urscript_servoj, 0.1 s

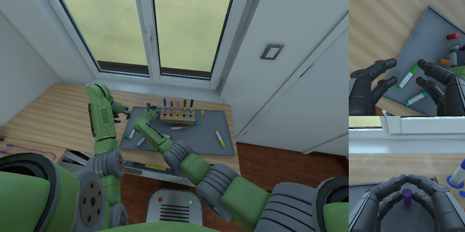R joints -48 39 15 23 101 59 -23, 671 201 55, 87 -6 -48, -6 -100 0, 0, tips 19 -6 147, 18 8 147, -18 16 147, -18 -16 147. L joints 22 -16 87 42 140 127 -126, 525 360 139, 21 0 -98, 49 -87 11, 35, tips 18 25 147, 18 -25 147, -18 -25 147, -18 25 147. Torso joints 636. Base. Camera 108 8 734, 60 4 -80, 7 -100 0
servoj([-0.8387, 0.6823, 0.2618, 0.3999, 1.7597, 1.0277, -0.3946]) # right
rq_move(255) # right
set_thumb([0.019, -0.006, 0.147]) # right
set_index([0.018, 0.008, 0.147]) # right
set_middle([-0.018, 0.016, 0.147]) # right
set_ring([-0.018, -0.016, 0.147]) # right
servoj([0.3925, -0.2724, 1.5107, 0.7380, 2.4380, 2.2148, -2.2029]) # left
rq_move(185) # left
set_thumb([0.018, 0.025, 0.147]) # left
set_index([0.018, -0.025, 0.147]) # left
set_middle([-0.018, -0.025, 0.147]) # left
set_ring([-0.018, 0.025, 0.147]) # left
set_torso([0.636])
set_base([0.000, 0.000, 0.0000])

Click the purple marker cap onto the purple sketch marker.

servoj([-0.8385, 0.6372, 0.3274, 0.4200, 1.7819, 1.0498, -0.4475]) # right
set_thumb([0.019, -0.001, 0.144]) # right
set_index([0.018, 0.001, 0.143]) # right
set_middle([-0.018, 0.008, 0.144]) # right
set_ring([-0.018, -0.008, 0.144]) # right
servoj([0.3923, -0.2734, 1.5113, 0.7387, 2.4378, 2.2150, -2.2029]) # left
set_middle([-0.018, -0.026, 0.146]) # left
